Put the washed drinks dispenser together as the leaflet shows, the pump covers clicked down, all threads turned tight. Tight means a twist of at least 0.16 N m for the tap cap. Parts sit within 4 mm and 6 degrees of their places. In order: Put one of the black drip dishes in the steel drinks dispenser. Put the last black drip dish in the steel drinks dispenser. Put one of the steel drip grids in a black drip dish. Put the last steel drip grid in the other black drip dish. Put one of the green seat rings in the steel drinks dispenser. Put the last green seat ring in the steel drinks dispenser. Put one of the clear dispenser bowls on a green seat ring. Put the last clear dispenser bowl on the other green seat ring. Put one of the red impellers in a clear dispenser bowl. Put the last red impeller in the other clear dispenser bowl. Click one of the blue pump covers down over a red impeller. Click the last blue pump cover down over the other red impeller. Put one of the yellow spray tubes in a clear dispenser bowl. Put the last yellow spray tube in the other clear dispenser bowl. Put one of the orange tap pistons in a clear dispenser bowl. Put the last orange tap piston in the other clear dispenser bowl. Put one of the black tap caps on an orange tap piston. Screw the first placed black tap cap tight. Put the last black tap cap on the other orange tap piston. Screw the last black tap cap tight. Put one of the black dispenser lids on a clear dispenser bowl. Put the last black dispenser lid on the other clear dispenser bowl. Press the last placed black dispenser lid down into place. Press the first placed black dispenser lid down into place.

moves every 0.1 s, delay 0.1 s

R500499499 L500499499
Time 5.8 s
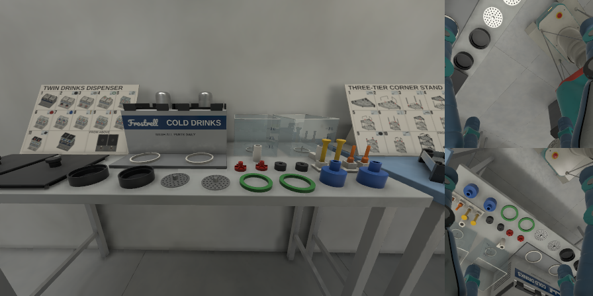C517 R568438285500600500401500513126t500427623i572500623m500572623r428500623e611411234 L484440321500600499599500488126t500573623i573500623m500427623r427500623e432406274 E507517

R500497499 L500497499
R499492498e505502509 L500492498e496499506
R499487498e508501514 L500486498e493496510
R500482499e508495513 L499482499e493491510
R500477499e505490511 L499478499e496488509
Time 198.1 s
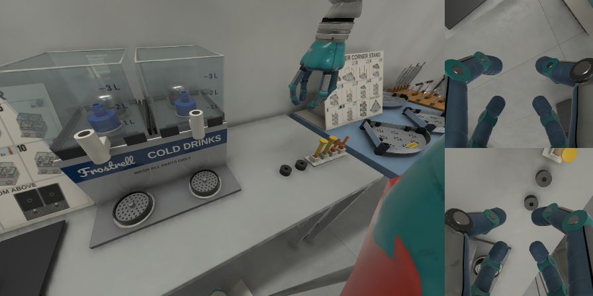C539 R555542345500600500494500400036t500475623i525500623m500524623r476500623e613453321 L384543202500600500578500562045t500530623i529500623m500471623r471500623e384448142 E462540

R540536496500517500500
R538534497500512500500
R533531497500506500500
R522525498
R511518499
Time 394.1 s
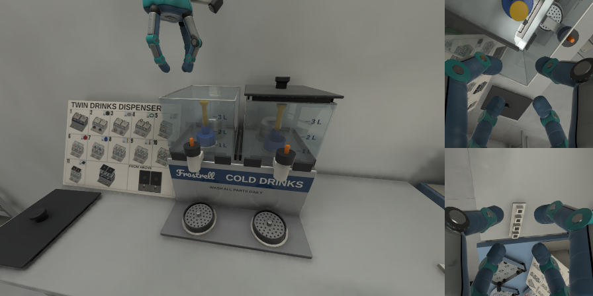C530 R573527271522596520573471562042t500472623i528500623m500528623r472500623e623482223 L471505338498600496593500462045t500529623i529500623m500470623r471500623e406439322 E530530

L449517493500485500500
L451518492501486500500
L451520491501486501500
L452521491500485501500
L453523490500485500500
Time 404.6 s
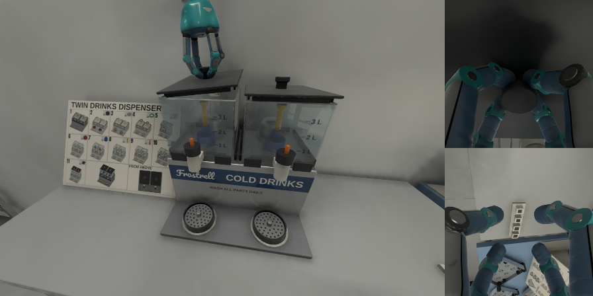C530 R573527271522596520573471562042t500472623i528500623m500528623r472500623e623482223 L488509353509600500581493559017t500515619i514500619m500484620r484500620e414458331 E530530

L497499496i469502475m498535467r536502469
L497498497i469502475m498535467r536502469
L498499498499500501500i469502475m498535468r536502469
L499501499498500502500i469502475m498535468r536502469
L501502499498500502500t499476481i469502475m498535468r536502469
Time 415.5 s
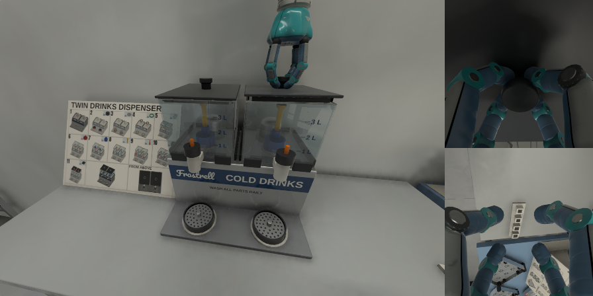C530 R573527271522596520573471562042t500472623i528500623m500528623r472500623e623482223 L531513345500600494580504559017t500516622i515500622m500485622r484500622e462461330 E530530

L500498501
L500498501
L500499500502500500500
L500500499503500500500
L500501498503500499500
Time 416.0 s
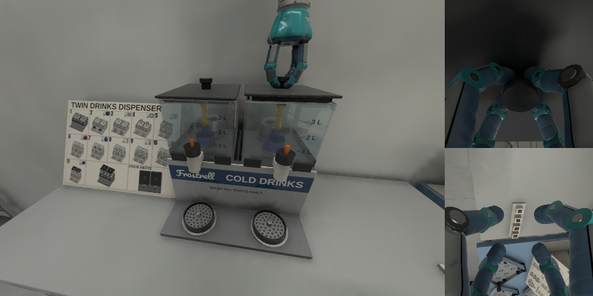C530 R573527271522596520573471562042t500472623i528500623m500528623r472500623e623482223 L532513346499600496580503559017t500516622i515500622m500485622r484500622e462461329 E530530

L500502497504500499500
Lt500475483i466500473m500533474r536500471
L500503498t500472480i463500468m500536469r539500467
Lt500470477i460500463m500538464r541500462
L500499499500500500500
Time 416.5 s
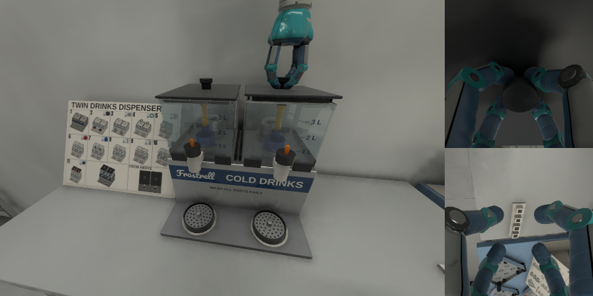C530 R573527271522596520573471562042t500472623i528500623m500528623r472500623e623482223 L532514346500600499580500560017t500516622i515500622m500486621r485500622e461461330 E530530

L500499500499500500500m500538465
hold
hold
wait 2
Lt500472479i462500466m500537468r540500466
L499498500500500500500t500476485i467501475m500531477r534501475
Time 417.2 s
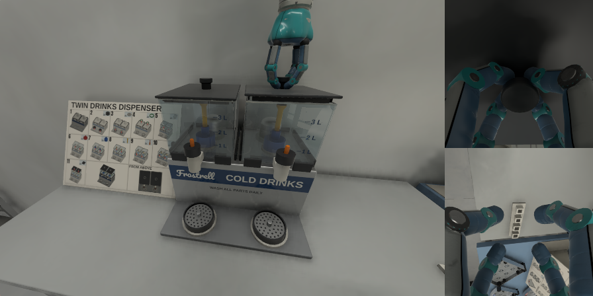C530 R573527271522596520573471562042t500472623i528500623m500528623r472500623e623482223 L532514346500600498580501559017t500516621i515500622m500486621r485500622e462461330 E530530

Lt500478486i470501478m500529480r532501478
L500498501r532501477
hold
L500499500
L500500499502500500500
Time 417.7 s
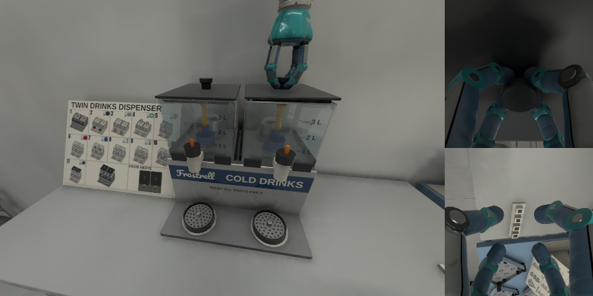C530 R573527271522596520573471562042t500472623i528500623m500528623r472500623e623482223 L532514346500600498580502559017t500516621i515500622m500485622r484500622e462461329 E530530

L499500498
L499500498502500499500
hold
hold
hold
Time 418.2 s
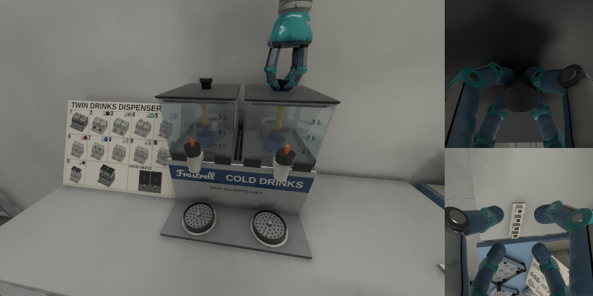C530 R573527271522596520573471562042t500472623i528500623m500528623r472500623e623482223 L532515346500600500580500560017t500516621i515500622m500485622r484500622e461461330 E530530

Lt500481489i473501482m500526483r529501481
Lt500491496i488500494m500512494r513500494
Lt500501500i501500500m500499500r500500501
L500498499t500502500i502500500m500498500r498500500
Lt500502500i502500500m500497500r497500500
Lt500503499i503500499m500497499r496500499
Lt500510500i511500500m500489500r489500500
Lt500509501m500489501
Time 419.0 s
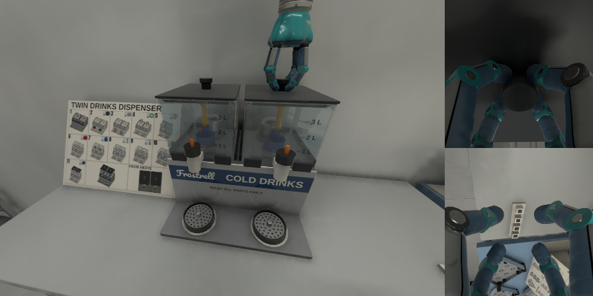C530 R573527271522596520573471562042t500472623i528500623m500528623r472500623e623482223 L532514346500600500580500559024t500520622i518500622m500482622r481500623e462461330 E530530

Li509500501
hold
Lt500501500
Lt500501500m500497500
Lm500497500
Lm500497501
Lm500499500
Lm500500501
hold
L499498499
L499492499
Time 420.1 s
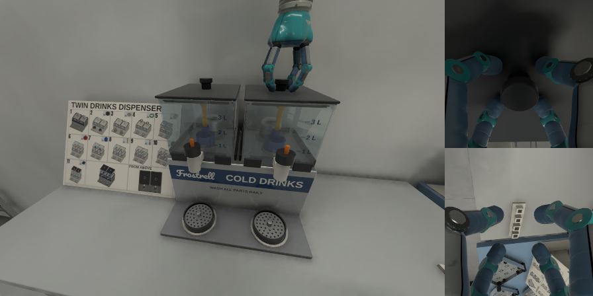C530 R573527271522596520573471562042t500472623i528500623m500528623r472500623e623482223 L532514346500600500580500559045t500529623i529500623m500470623r471500623e462461330 E530530

L498483497
L493475489
L487472478
L482471471
L481472469
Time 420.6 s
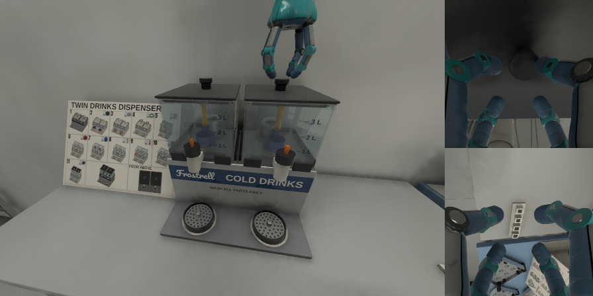C530 R573527271522596520573471562042t500472623i528500623m500528623r472500623e623482223 L529506342500600500580499559046t500529623i529500623m500470624r471500623e458456330 E530530

L484477473
L488484480
L493491489
L497496496
hold
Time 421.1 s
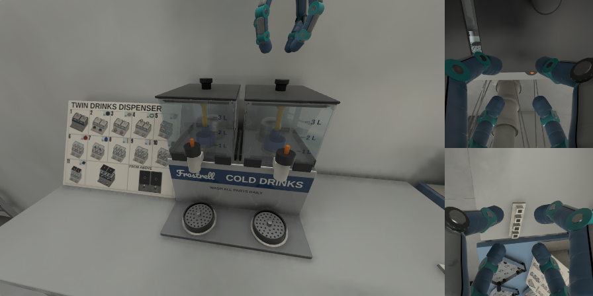C530 R573527271522596520573471562042t500472623i528500623m500528623r472500623e623482223 L522496330501600500580499559046t500529623i529500623m500470624r471500623e450450331 E530530

hold
hold
hold
hold
hold
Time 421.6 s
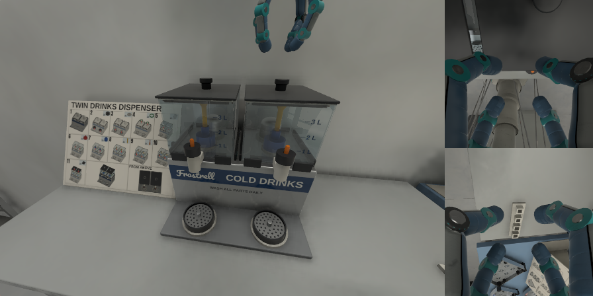C530 R573527271522596520573471562042t500472623i528500623m500528623r472500623e623482223 L522496330500600500580500560046t500529623i529500623m500470624r471500623e450450331 E530530

hold
hold
hold
hold
hold
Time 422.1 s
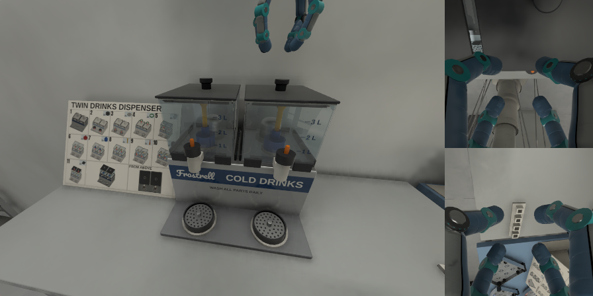C530 R573527271522596520573471562042t500472623i528500623m500528623r472500623e623482223 L522496330500600500580500560046t500529623i529500623m500470624r471500623e450450331 E530530

done
